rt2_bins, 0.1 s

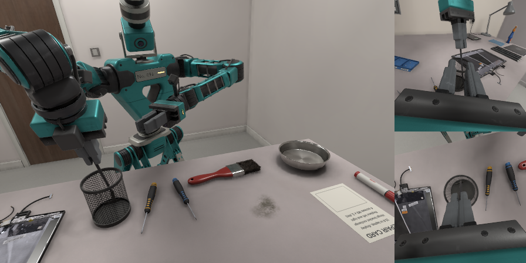R 440 -402 171, -34 22 -92, 56 83 -1, 5. L 409 -255 179, 22 -97 -9, -98 -22 0, 20. Camera 846 -504 369, -64 65 -41, 73 68 -7

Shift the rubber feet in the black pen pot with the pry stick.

0 128 128 129 128 128 128 255 128 128 128 128 128 128 201
